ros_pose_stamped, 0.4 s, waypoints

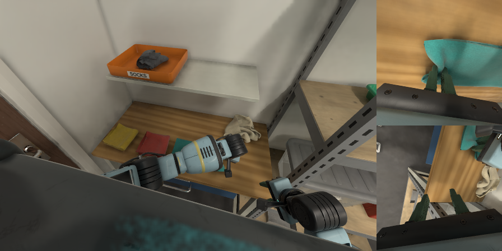R 339 -198 894, 47 14 -87, 73 50 47, 48. L 486 -24 818, 33 15 -93, 1 99 17, 10. Base. Head 15 47. Camera 84 21 1443, 66 18 -73, 26 -97 0
right_pose: {position: {x: 0.3389, y: -0.1981, z: 0.8945}, orientation: {x: 0.467, y: 0.848, z: 0.178, w: 0.177}}
right_gripper: {position: 0.0479}
left_pose: {position: {x: 0.4863, y: -0.0239, z: 0.8180}, orientation: {x: 0.020, y: 0.983, z: 0.081, w: 0.165}}
left_gripper: {position: 0.0096}
base: {forward: 0.0000, left: 0.0000, turn_left: 0.000}
head: {pan: 0.261, tilt: 0.822}

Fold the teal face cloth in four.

right_pose: {position: {x: 0.3393, y: -0.1982, z: 0.8945}, orientation: {x: 0.467, y: 0.848, z: 0.178, w: 0.177}}
left_pose: {position: {x: 0.4861, y: -0.0229, z: 0.8150}, orientation: {x: 0.021, y: 0.983, z: 0.080, w: 0.161}}
left_gripper: {position: 0.0066}
